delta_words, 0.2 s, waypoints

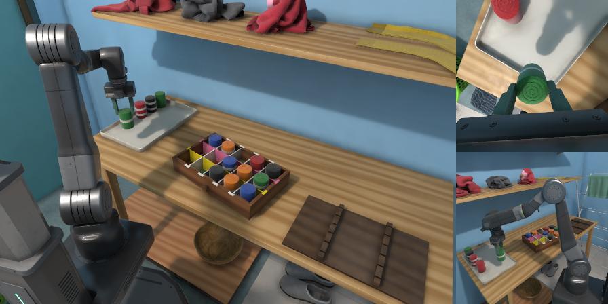R -421 608 1098, 0 100 0, 99 0 11, 51. Base. Camera 768, 0 60 80, 100 -1 0

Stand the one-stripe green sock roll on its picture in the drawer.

R right 43 up 11 near 30 tipaway 0 close 15 B500500500
